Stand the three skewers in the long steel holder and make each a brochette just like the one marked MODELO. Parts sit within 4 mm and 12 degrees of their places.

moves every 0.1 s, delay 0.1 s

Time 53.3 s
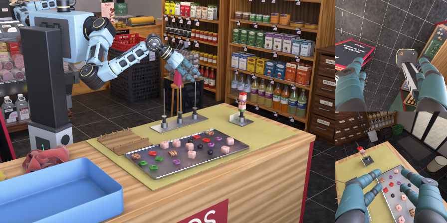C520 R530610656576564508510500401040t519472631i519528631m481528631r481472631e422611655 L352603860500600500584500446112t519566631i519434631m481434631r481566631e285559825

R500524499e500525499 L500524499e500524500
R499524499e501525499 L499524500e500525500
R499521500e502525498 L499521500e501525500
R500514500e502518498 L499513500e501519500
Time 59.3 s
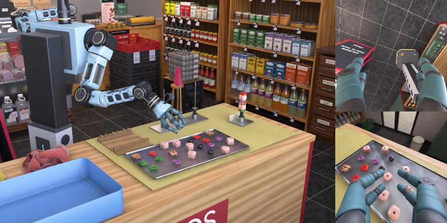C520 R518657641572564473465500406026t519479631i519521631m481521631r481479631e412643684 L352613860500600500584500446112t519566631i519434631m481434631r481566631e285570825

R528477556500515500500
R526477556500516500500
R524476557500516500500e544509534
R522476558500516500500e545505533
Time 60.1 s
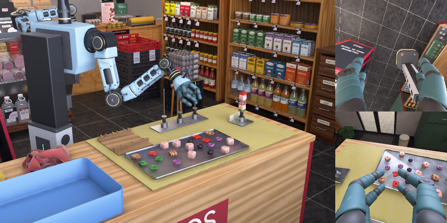C520 R535641682556564448433500426026t519479631i519521631m481521631r481479631e443648709 L352613860500600500584500446112t519566631i519434631m481434631r481566631e285570825

R512477561500515500500e539485540
R510478561500514500500e532481553
R509478561500513500500e523476566
R506480561500511500500e513471572
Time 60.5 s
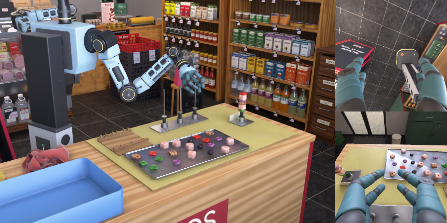C520 R538633703546564438420499440026t519479631i519521631m481521631r481479631e454642726 L352613860500600500584500446112t519566631i519434631m481434631r481566631e285570825

R503481559500509500500e505467568
R501486551500507499500e500471554
R500492537500505499500e497477539
R499498522e496485524
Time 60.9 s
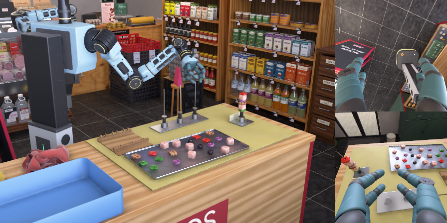C520 R539627723539564434414499449026t519479631i519521631m481521631r481479631e455632746 L352613860500600500584500446112t519566631i519434631m481434631r481566631e285570825

R499500511500501500500
hold
hold
hold
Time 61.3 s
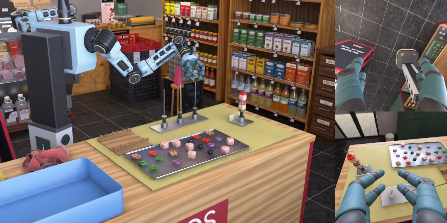C520 R539627727538564433413499451026t519479631i519521631m481521631r481479631e454630749 L352613860500600500584500446112t519566631i519434631m481434631r481566631e285570825

hold
R500500499
R500502494t500493500i500507500m500507500r500493500
R501504484500498500500
R501509469500496500500
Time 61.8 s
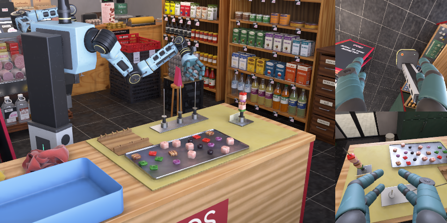C520 R539628726538564433413499450036t519474631i519526631m481526631r481474631e454631749 L352613860500600500584500446112t519566631i519434631m481434631r481566631e285570825

R501513454501494500500
R499516443501491500500
R497518437500490500500
R494519435500489500500
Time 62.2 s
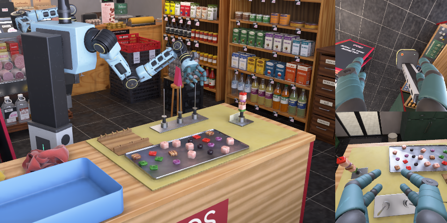C520 R540633708544565438419499442040t519472631i519528631m481528631r481472631e450638741 L352613860500600500584500446112t519566631i519434631m481434631r481566631e285570825

R492519435500488500500
R489519436500487499500e481521466
R487519436500486499500e479519464
R484519436500486500500e478517462
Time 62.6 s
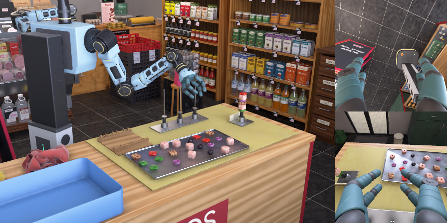C520 R537640686553565445429500430040t519472631i519528631m481528631r481472631e444645730 L352613860500600500584500446112t519566631i519434631m481434631r481566631e285570825

R482519436500486500500e477514462
R480519437500485500500e475512460
R478519439500485500500e474509459
R476519440500485500500e472506458
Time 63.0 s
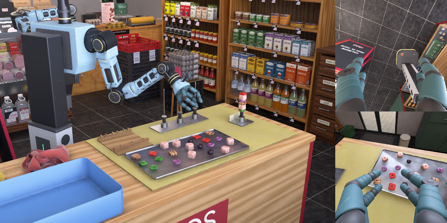C520 R531647665562565456442500418040t519472631i519528631m481528631r481472631e436649716 L352613860500600500584500446112t519566631i519434631m481434631r481566631e285570825

R474519440500485500500e470503457
R471519441500485499500e469500457
R469519442500486499500e469496458
R467519443500486499500
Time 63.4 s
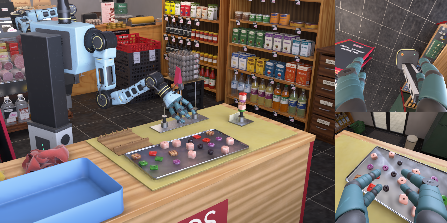C520 R522654644569565468458499409040t519472631i519528631m481528631r481472631e426649700 L352613860500600500584500446112t519566631i519434631m481434631r481566631e285570825

R466519444501487500500
R464519446501487500500
R462519448500488500500
R461520450500489500500
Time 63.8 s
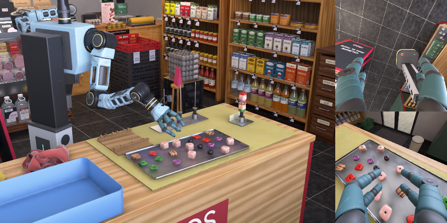C520 R510661626573565480473500404040t519472631i519528631m481528631r481472631e416645687 L352613860500600500584500446112t519566631i519434631m481434631r481566631e285570825

R460520453500490500500
R465519461500492500500
R474516473500495500500
R484512484500497500500
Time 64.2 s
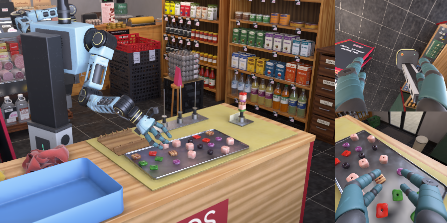C520 R498668611575565487483500401040t519472631i519528631m481528631r481472631e412641679 L352613860500600500584500446112t519566631i519434631m481434631r481566631e285570825

R492507492
R497504497
hold
hold
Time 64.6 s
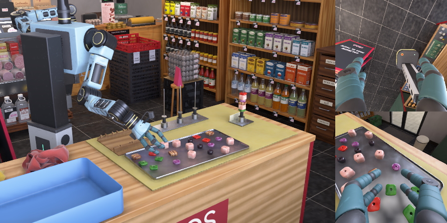C520 R496670609575565488485500401040t519472631i519528631m481528631r481472631e411641678 L352613860500600500584500446112t519566631i519434631m481434631r481566631e285570825

R500500500
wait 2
R501506500500501500500
R501513500500502500500
R501520500500503500500
R501523500
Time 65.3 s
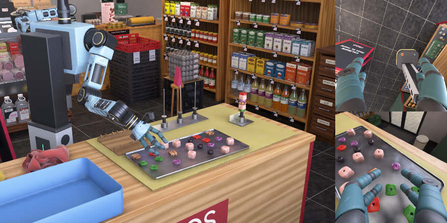C520 R496672610575565487483500401040t519472631i519528631m481528631r481472631e412641680 L352613860500600500584500446112t519566631i519434631m481434631r481566631e285570825

R500521500
R500516500
R500510500
hold
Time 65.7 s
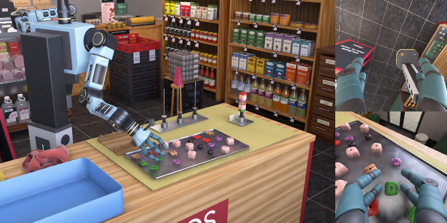C520 R496679610575565486482500402040t519472631i519528631m481528631r481472631e413642681 L352613860500600500584500446112t519566631i519434631m481434631r481566631e285570825

hold
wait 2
Rt500504500i500495500m500495500r500505500
hold
Rt500504500i500495500
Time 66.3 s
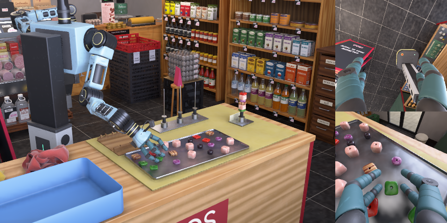C520 R496679610575565486482500402036t519474631i519526631m481527631r481473631e413642681 L352613860500600500584500446112t519566631i519434631m481434631r481566631e285570825

Rt500504500i500496500m500495500r500505500
Rt500501500i500496499m500496499
Rt500504499i500492498m500491498r500509498
Rt500505499i500492498m500491498r500509498
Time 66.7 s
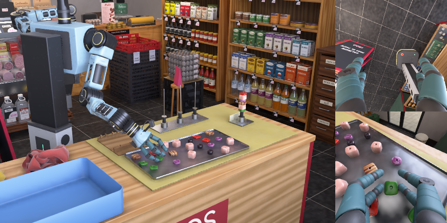C520 R496679610575565486482500402026t519478630i519520630m481522631r481476631e413642681 L352613860500600500584500446112t519566631i519434631m481434631r481566631e285570825

Rr500509498
Ri500496499
Rt500497501i500506502m500500501r500502500
Rr500503500
hold
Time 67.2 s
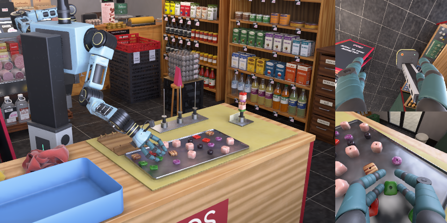C520 R496679610575565486482500402020t519480630i519517630m481521631r481477631e413642681 L352613860500600500584500446112t519566631i519434631m481434631r481566631e285570825

Rr500504500
hold
Rr500505500
hold
R500497498r500506499
R501488498
R504477502500501500500
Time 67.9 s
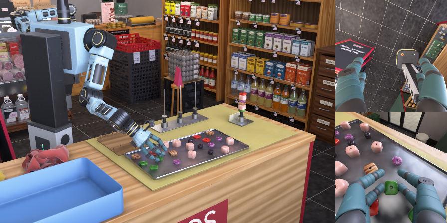C520 R496678610575565486482500402026t519479631i519521631m481523632r481478632e412642681 L352613860500600500584500446112t519566631i519434631m481434631r481566631e285570825

R510470510500502500500m500497499r500505499
R518468522500504500500m500496499
R527469534500507500500e507509518
R533472543500509500500m500495499e512512525
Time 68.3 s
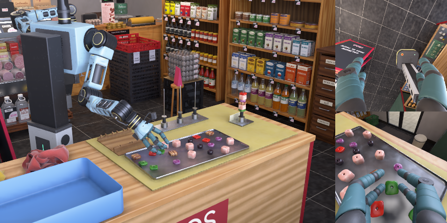C520 R500669614574565483478500402026t519479631i519521631m481524632r481479632e412643683 L352613860500600500584500446112t519566631i519434631m481434631r481566631e285570825

R536473548500510499500m500494498r500504498e517513528
R535475550500511499500
R533475552500512499500m500494498
R531475553500512500500m500494498
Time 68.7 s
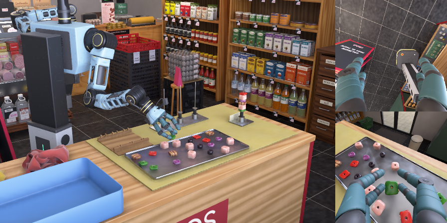C520 R512659631571565474466500406026t519479631i519521631m481523631r481479631e418648694 L352613860500600500584500446112t519566631i519434631m481434631r481566631e285570825

R530476554501513500500
R528476554501513500500m500494498r500505499
R527477555500514500500
R525477556500514500500m500494499
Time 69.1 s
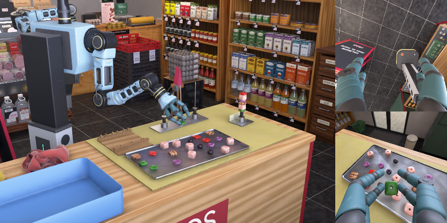C520 R522651650567565464452500412026t519479631i519521631m481522631r481478631e429650707 L352613860500600500584500446112t519566631i519434631m481434631r481566631e285570825

R523477557500515500500m500494499r500506499e528497539
R521477557500515500500m500493499
R520478557500514500500
R518478558500514500500
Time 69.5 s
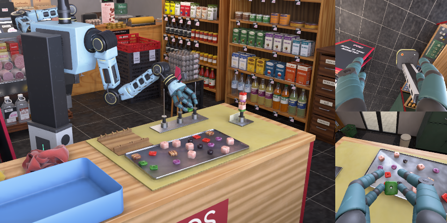C520 R530643670559565452437500422026t519479631i519521631m481522631r481478631e438648721 L352613860500600500584500446112t519566631i519434631m481434631r481566631e285570825

R517478559500513500500r500507498e524486535
R515478560500513500500e522485533
R513479560500513500500e521483531
R511479560500512500500m500493498r500508498
